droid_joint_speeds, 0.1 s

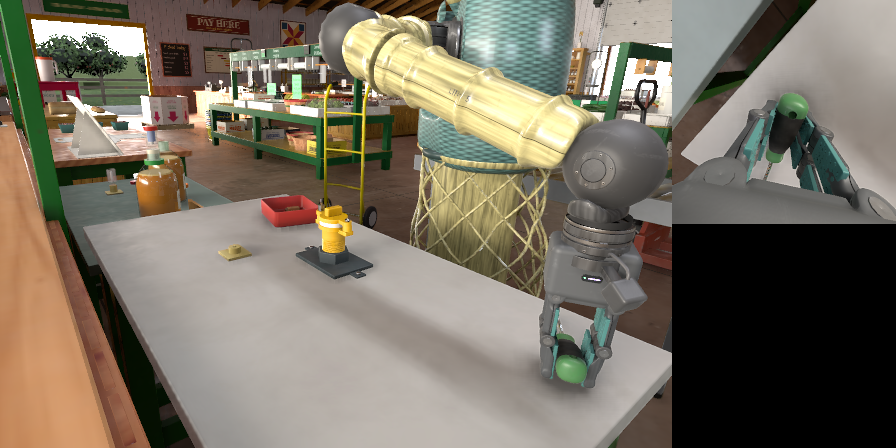R joints 89 19 72 66 -81 -73 60, 906 -44 27, -4 1 -100, -24 -97 0, 29. Torso joints 697. Camera 1367 -249 331, -94 -15 -32, -16 99 2

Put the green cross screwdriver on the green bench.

[0.00, 0.00, 0.00, 0.00, 0.00, 0.00, 0.00, 0.78, 0.000]
